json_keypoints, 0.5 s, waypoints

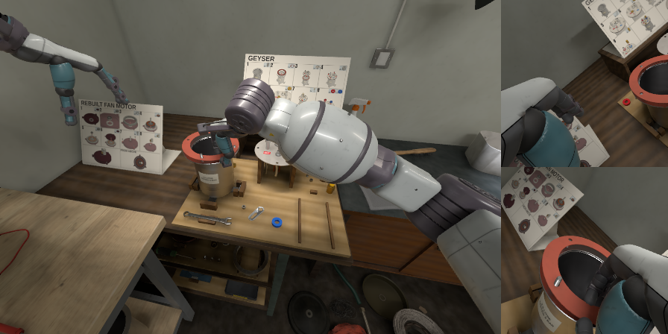R 676 194 217, 1 11 -99, 82 57 7, 9, tips 25 36 134, 27 75 135, 9 55 79. L 628 502 380, 1 0 -100, -98 20 -1, 119, tips 21 14 152, 30 -130 154, 6 -130 154. Base. Head 11 40. Camera 227 16 579, 76 14 -64, 19 -98 0
{"right": {"points": [674.8, 180.5, 336.7, 664.8, 185.7, 216.4, 688.2, 201.9, 218.5], "thumb": [25.0, 36.4, 133.7], "index": [27.3, 75.1, 135.1], "middle": [8.9, 55.5, 79.1]}, "left": {"points": [626.9, 501.9, 499.8, 559.6, 515.4, 379.3, 695.9, 488.2, 380.4], "thumb": [21.4, 13.7, 151.9], "index": [29.9, -129.6, 153.6], "middle": [5.8, -130.1, 154.5]}, "base": [0.0, 0.0, 0.000], "head": [0.189, 0.694]}

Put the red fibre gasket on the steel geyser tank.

{"right": {"points": [676.3, 179.7, 331.5, 667.9, 188.7, 211.7, 684.3, 200.1, 213.0], "thumb": [25.8, 42.9, 131.7], "index": [28.0, 68.1, 131.7]}, "left": {"points": [626.8, 501.8, 499.9, 559.6, 515.4, 379.4, 695.9, 488.1, 380.4]}}
